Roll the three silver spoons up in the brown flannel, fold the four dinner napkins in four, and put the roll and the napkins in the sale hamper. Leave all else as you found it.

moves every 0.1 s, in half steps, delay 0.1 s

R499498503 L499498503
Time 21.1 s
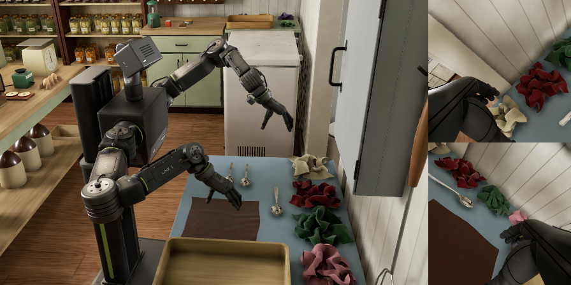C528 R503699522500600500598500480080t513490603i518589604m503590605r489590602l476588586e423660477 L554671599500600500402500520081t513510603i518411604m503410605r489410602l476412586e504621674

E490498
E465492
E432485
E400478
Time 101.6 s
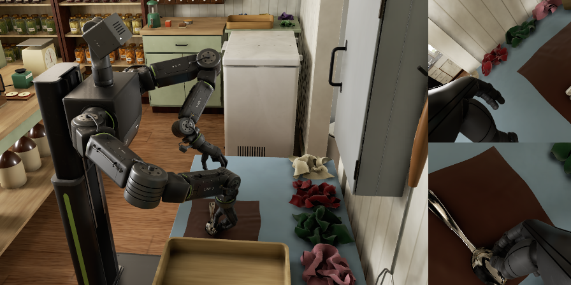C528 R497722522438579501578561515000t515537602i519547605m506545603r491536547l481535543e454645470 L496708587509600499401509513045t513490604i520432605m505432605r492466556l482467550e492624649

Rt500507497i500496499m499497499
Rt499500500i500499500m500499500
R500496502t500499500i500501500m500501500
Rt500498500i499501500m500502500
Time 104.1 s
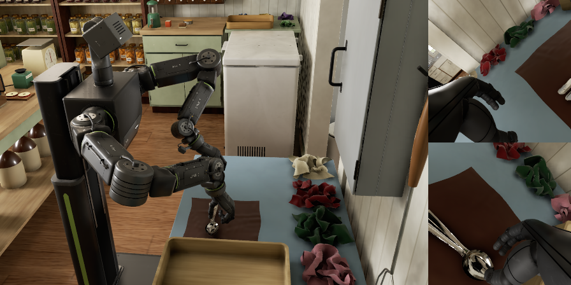C528 R497713521461592503592539501029t513519604i520561605m505560605r491534555l482532550e446639464 L495708585508600499401508513041t513487604i520434605m505434605r492466556l482467550e493623645

R447504495496510472500t500501500 L464518458501500506500t500491499i500505500m500504499r500500498l500500498
R445506495496510472500t500503500 L464522456501500506500t500499500i500501500m500501500r501500500l500499500
R443508497496510470500t500499500i500499500 L462524455501500506500t500493499i500504499m500504499r500500499l500500499
R445510497496510472500t500503500m500499500 L464524454501500506500t500502501i500501500m500501501r500500501l500500501
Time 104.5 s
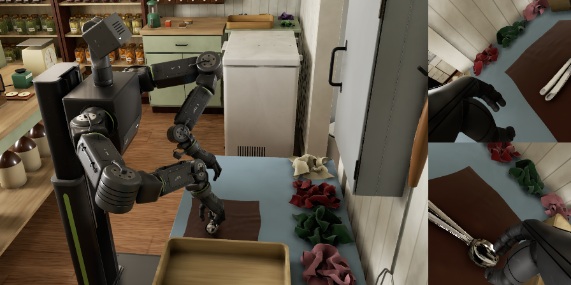C528 R490714520474597502597526496026t513521604i520560605m505559605r491534555l482532550e438641460 L490711578505600499401505513031t513481604i520438605m505437605r492466554l482467549e494623634

R445510497496510472500t500499500 L464526456501500506500t500498500i500502500m500501500e501530443
R449510497497510476500 L469526460t500492499i499505500m500504500r500500499l500500499e499526446
R453512498497508478500 L471526461499500504500t500501500i500501500m500501500r500500501l500500501e497522450
R460514499498506482500 L476526469t500496500i500502500m500503500r500499500l501500500e497524458
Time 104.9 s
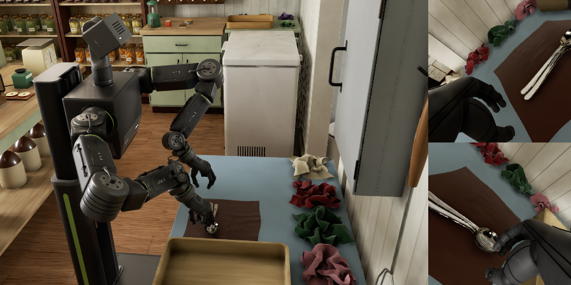C528 R483716519489599501599511490025t513521604i520559605m505559605r491534555l482532550e431644457 L485715571502600500401502513027t513479604i520440605m505439605r492466555l482467550e494628625

R468516500498504486500 L481526474t500503501r500500501l500500501e495522462
R474520501499502490500 L486528482500500502500
R480524501 L488528485
R482532500497500496500 L491530489
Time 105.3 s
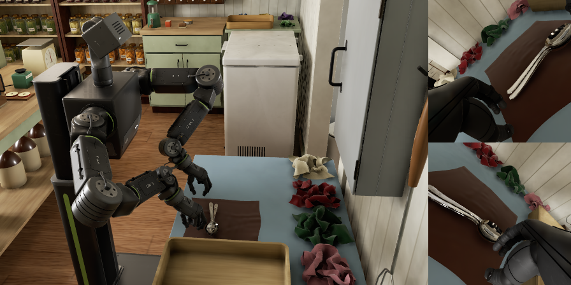C528 R478718518497600500599503487026t513520604i520559605m505558605r491534555l482532550e427647456 L482719567501600500401501513024t513478605i520442605m505442605r492466555l482467550e494631619

R486536502 L493530491t500501500
R488536502500500498500 L495528495
R492532501500500498500 L497522496i500499500
L498514498
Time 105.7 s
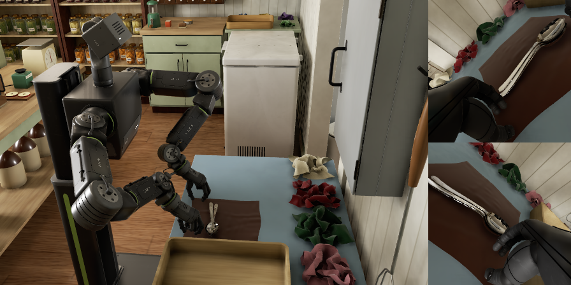C528 R476723518499600500599501487026t513520604i520559605m505558605r491534555l482532550e427649456 L481724565500600500401500513025t513480605i520442605m505442605r492466556l482467550e493636616

R496512503
hold
hold
hold
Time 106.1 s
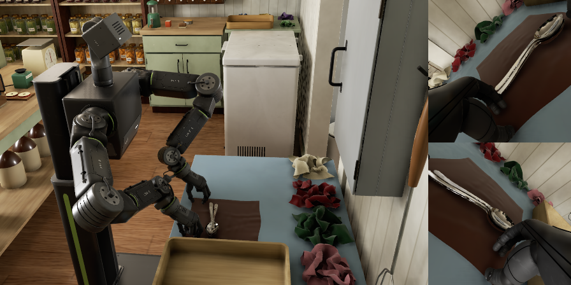C528 R475726518500600500599500487026t513520604i520559605m505558605r491534555l482532550e427651457 L480726564500600500401500513026t513480605i520441605m505442605r492466556l482467550e493637616

hold
L498500502
R498500502
R498502502 L498502502
L498502502
R498504500 L498504502
Ri500501500
Rt500505499i500498500m500498500l501501499
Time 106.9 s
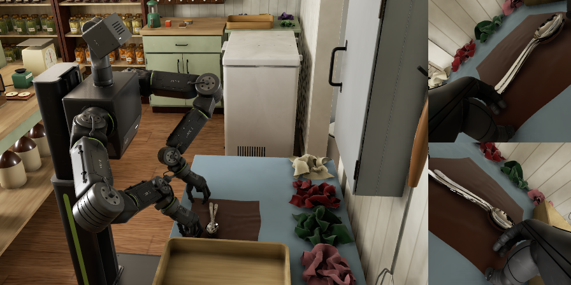C528 R475726518500600500599500487026t513520604i520559605m505558605r491534555l482532550e427651457 L480726564500600500401500513026t513480605i520441605m505442605r492466556l482467550e493638616

Rt501509498i500496499m500496499r500500497l501501498
Rt501510498i500495499m500496499
Rm500497499l501500498 Li500501500
R498502502t500501500i500498500m500499500r500500498l500500498
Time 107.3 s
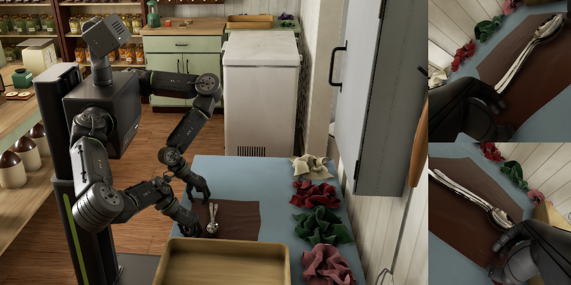C528 R475727518500600500599500487016t514527603i520557604m505555604r491534553l482533548e427651457 L480726564500600500401500513026t513480604i520441605m505442605r492466556l482467550e493638616

Rt499498501i500500501r500500498 Lt500501500
Rt499496502m500501501l500500498
Rr500501499 Lt500499500i500502500m500502500
R498502502t500497501r500501500l500500501 Lt500493499i500503500r500500499l501500499
R500502502t499496501i500499501m500500501r500500505l500500505 L500502502t501484496i499507499m500506498r500500498l501500498
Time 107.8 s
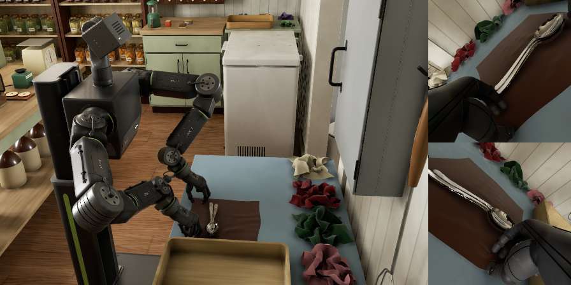C528 R475727518500600500599500487015t513528604i520555605m505555605r491534551l482533545e427651457 L480726564500600500401500513025t513480604i520442605m505443605r492466556l482467550e493638616

R502502502t500501500m500499500l500500504 L502502502t503474491i499512497m500511496r500500497
R502502502t500507498i500497499m500496499r500500502l501500501 L504502501t503475489i498513496m500512495l501500498
R502502502t501516495i499494498m500493497r500500498l501500498 Lt502483492i499510496m500510496r500500498l500500498
R502502502t502521492i499491497m499490496 L504500499t500494498i499506498m500505499r500500498
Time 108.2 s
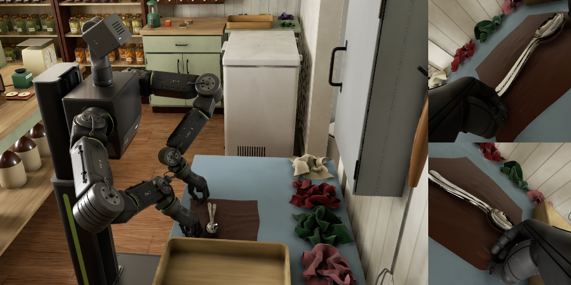C528 R476727518500600500599500487010t513530603i519553605m505553604r491534554l482533549e427651457 L481727564500600500401500513000t515457597i519451603m505454601r492466553l483467548e493638616

R502500502t503520491i499490497m499490496r500500498l500500498 Lt498515507i501498502m500495504r500500503l500500503
R502500500t502515493i499491497m499492497r500500498l500500498 L504500501t499509505i500498501m500496503r500500502l500500502
R504500499t502514493i499491497m500491497r500500498 L504500501t498511505i501496502m500496503r500500503l500500503
R504502499t502514492i499491496m500491496r500500498l501501498 Lt499502503i501500502m500502502
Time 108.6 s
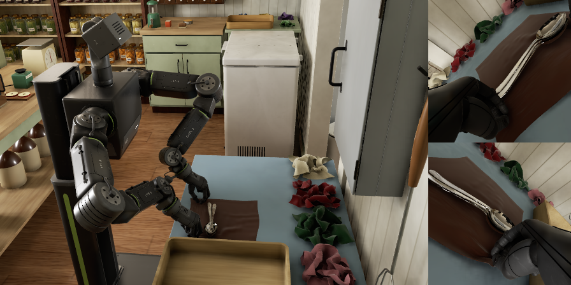C528 R476727518500600500599500487000t514542600i519548603m504548603r492534552l482533546e428651457 L481727564500600500401500513002t513466602i519452604m505451604r492467554l482467549e493638616

R504502501t502515492i499490497m500490496r500500498 L504502501t500500502
R504502501t502516491m500490495r500500498l500501498 L504502501t500498501i501502501m500503501
Rt502515492m500490495r500501498 Lt500496500i500504500m500505500
Rt502516491i498491496m500489495 Lt500495500i500505500m500505500
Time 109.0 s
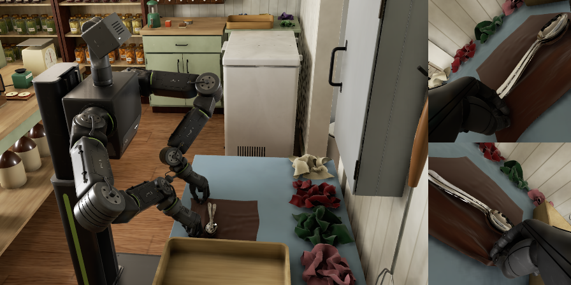C528 R477727518500600500599500487000t514542600i520545604m505547603r492534549l482534544e428651457 L482726564500600500401500513000t513466605i520453605m505454605r492467555l482467550e493637616

Rr500501499l500501499 Lt500494500i500505500m500505500
Rr500501499 Lt500494499i500505499m500505500
Lt500493498m500502499
Lt501482494i497509497m499508496r500499499l500500499
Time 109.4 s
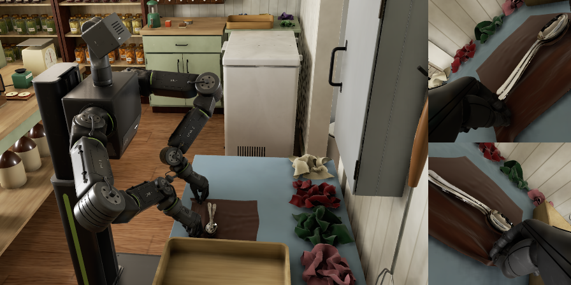C528 R477727518500600500599500487000t514542600i520545604m505547604r492535548l482535543e428651457 L482726564500600500401500513000t513465606i520458606m505459606r492467555l482467550e493637617

Rr500501499 Lt503471487i496513494m498512492r500500497l500500498
Lt504466483i495515493m498515491l501500498
Li496516492l501500498
Lm498512492r500500498l501500498
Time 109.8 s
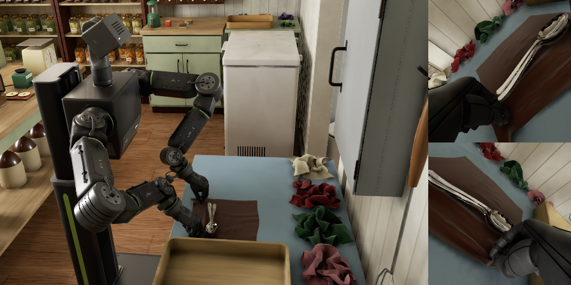C528 R477727518500600500599500487000t514542600i520545604m505547604r492536547l482535543e428651457 L482726564500600500401500513000t512461605i519458605m505462604r492467553l482467548e493637617

Lr500500498
Li495514493r500500498l500500498
hold
R500500502 L500498502t503475488i496510495m499509494
R502498502 L500492502500498502500t501487495i498505498m499504498r500500502l500500501
R502494502 L500488502t500505499i499495500m500493500r499499504l500500503
R502492502t502517491 L500484500499498504500t499507501i498494501m501495501
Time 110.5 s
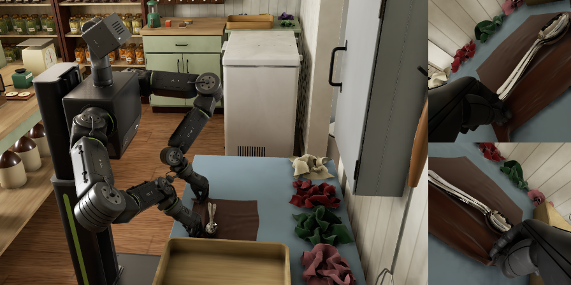C528 R477727518500600500599500487000t514542600i520545604m505547604r492536547l482535543e428651457 L483726564500600500401500513000t513459604i522460605m504461605r492467551l482467546e493637617

R502488500 Lt500508500m500493501r500499503
R502486500 L498492500t500506501i499499500m501497501r500500502l500500502
R504486499i497490496m499488494 L498496500500500502500t499509501i500495500m500492501
R504486501t502517490 L500498498t499504500i500497500m501497500
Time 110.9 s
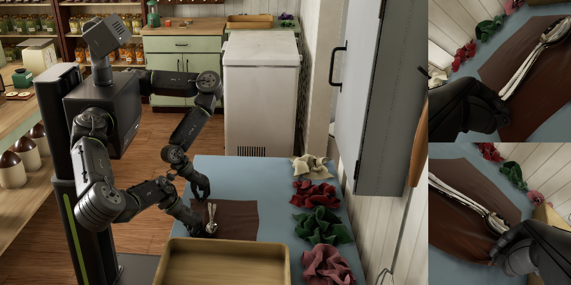C528 R478726518500600500599500487000t514542601i520546604m506547604r492536547l482535543e428650457 L483724564498600500401498512000t513466604i520454606m505455605r492466555l482467549e493636618

R504486501 L501498496500500502500t500506500i500494500m500493500
R504486501 L501498496t500502500i500498500m500499500
R502488502 L501498496500500502500t500506500i500495500m500494500
R502488502 Lt500510500i500490500m500490500
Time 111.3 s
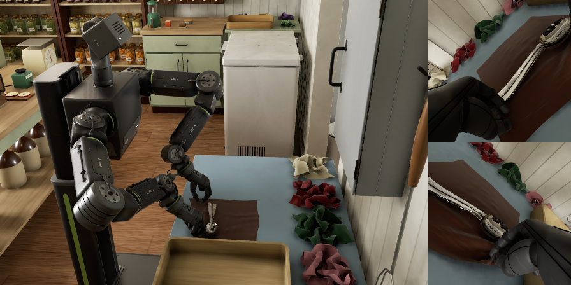C528 R479724518500600500599500487000t515542601i520546604m507547604r492536547l482535543e427650457 L483724563497600500401497512010t513472605i520450605m505449605r492466555l482467550e493636618

L500500498t500513500i500487500m500487500
hold
Li500495500
hold
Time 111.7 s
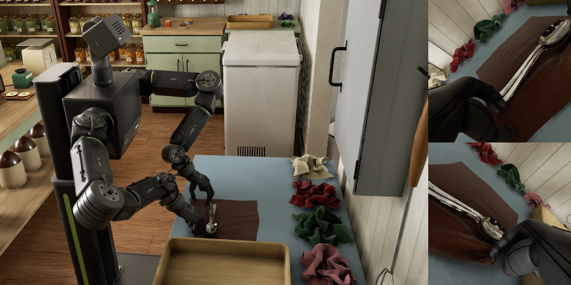C528 R479722518500600500599500487000t515542601i520546604m507547604r492536547l482535543e427649456 L483724563497600500401497512033t513483605i520438606m505438605r492466555l482467550e493636618

hold
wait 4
L499498504
hold
hold
